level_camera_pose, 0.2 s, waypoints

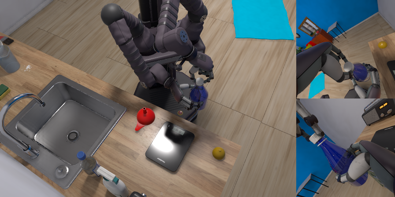R 171 971 658, 97 20 -11, -12 1 -99, 69, tips 16 2 140, 21 86 140, 4 87 141, -12 88 136, -28 85 121. L 159 847 653, 2 100 2, -98 1 20, 16, tips 16 -18 139, 15 -61 140, 7 -38 66, -9 -36 58, -23 -36 52. Camera 1109, -7 83 56, 100 9 0
R543743414597520489488501401069t500500500i500500500m500500500r500500500l500500500 L540712413502600502402501520016t500500500i500500500m500500500r500500500l500500500

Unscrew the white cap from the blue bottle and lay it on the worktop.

R543743414596521483482501402054t500543492i499473494m500487497r500493499l500497500 L539712413502600502400502492001t502480496i503519493r500501501
